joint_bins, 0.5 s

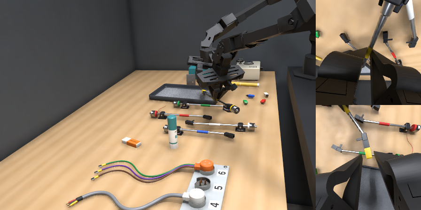R joints 30 33 82 36 51 79, 489 -118 81, 4 55 -84, 93 28 23, 24. L joints 52 40 67 2 48 1, 434 -15 77, 24 -35 -91, 77 64 -4, 7. Camera 291 922 423, 33 -88 -36, -94 -32 -8

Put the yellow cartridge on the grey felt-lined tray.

129 132 127 130 125 127 93 128 128 128 128 128 128 7
